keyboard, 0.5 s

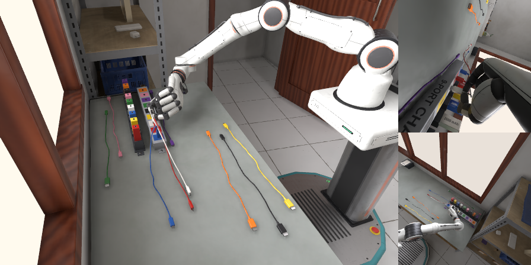R -192 573 867, -81 33 -48, 51 2 -86, 0, tips 25 55 154, 26 76 156, 9 64 89, -15 61 79, -31 59 72. Base. Camera 651, 0 61 80, 100 0 0

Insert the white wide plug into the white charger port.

> f3 k1 j1
